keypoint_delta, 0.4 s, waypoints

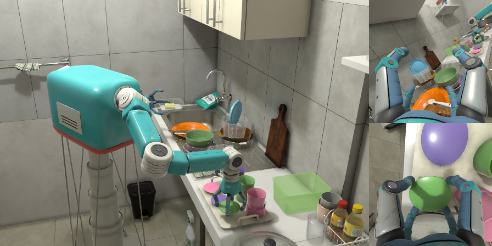R 172 860 1190, 1 100 1, 96 0 -27, 80, tips 0 -48 123, 46 0 123, 0 45 123, -45 0 123. L -131 693 1924, 82 -18 -54, -57 -25 -78, 109, tips 0 62 123, 61 0 123, 0 -61 124, -61 0 123. Base. Camera 921, 0 39 92, 100 0 0

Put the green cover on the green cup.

R513414518514500497485500504t500500500i494500500m500494499r507500499 L500500500498499497503501504t500500500i500500500m500500500r500500500
